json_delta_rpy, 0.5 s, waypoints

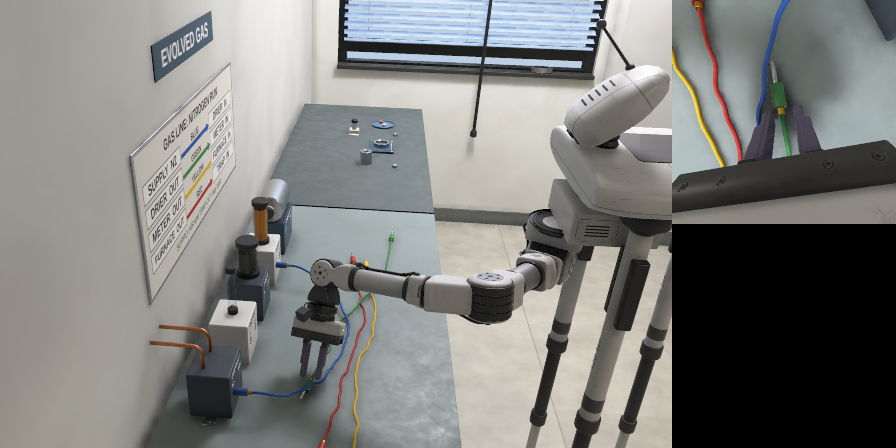R 799 273 872, 12 50 -86, 97 -23 0, 24. Base. Camera 688 1364 1812, 5 -89 -46, -100 -7 2

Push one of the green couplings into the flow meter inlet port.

{"arm": {"position": {"x": 3.5, "y": 24.5, "z": -4.5}, "rotation": {"roll": 0.0, "pitch": 0.0, "yaw": -0.1}}, "base": {"forward": 0.0, "left": 0.1, "turn_left": 0.0}}
